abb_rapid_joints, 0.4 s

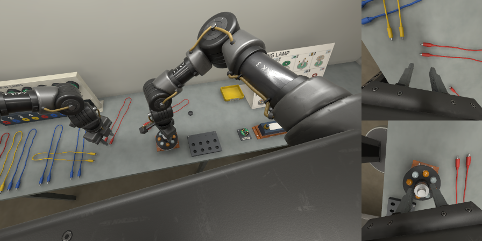R joints 86 -3 -126 96 -55 -7 -108, 424 -28 883, 0 0 -100, 90 43 0, 44. L joints 83 29 -120 98 -57 -10 33, 479 239 880, 0 0 -100, 83 -56 0, 41. Torso joints 864. Base. Head -15 60. Camera 115 -17 1543, 48 -13 -87, -26 -97 0
T_ROB_R: MoveAbsJ [86.1,-2.9,-126.0,95.7,-54.8,-7.5,-107.6], vmax, fine, tool0;
T_ROB_R: g_MoveTo 43.8;
T_ROB_L: MoveAbsJ [83.2,29.5,-120.0,98.1,-57.5,-10.0,33.4], vmax, fine, tool0;
T_ROB_L: g_MoveTo 40.5;
Set_torso [863.8];
Set_base [0.0,0.0,0.0];
Set_head [-15.0,59.9];

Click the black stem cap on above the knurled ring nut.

T_ROB_R: MoveAbsJ [87.5,-4.0,-128.7,96.0,-51.8,-6.4,-143.9], vmax, fine, tool0;
T_ROB_R: g_MoveTo 3.8;
T_ROB_L: MoveAbsJ [83.1,29.5,-120.0,98.0,-57.4,-10.0,33.3], vmax, fine, tool0;
Set_torso [864.8];
Set_base [0.2,0.0,0.0];
